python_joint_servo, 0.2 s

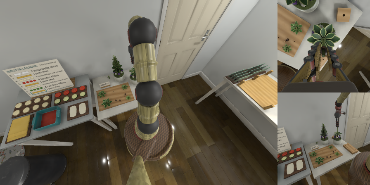R joints 49 19 22 79 0 59 -45, 451 -475 306, 0 0 -100, -6 -100 0, 14. Torso joints 243. Base. Camera 12 129 959, 27 -43 -86, -84 -54 0
arm.servo_j([0.849, 0.340, 0.390, 1.384, 0.003, 1.024, -0.790])
arm.gripper.move(0.014)
torso.move(0.243)
base.move(0.000, 0.000, 0.000)

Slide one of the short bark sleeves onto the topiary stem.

arm.servo_j([0.848, 0.368, 0.428, 1.399, 0.003, 0.941, -0.790])
arm.gripper.move(0.011)
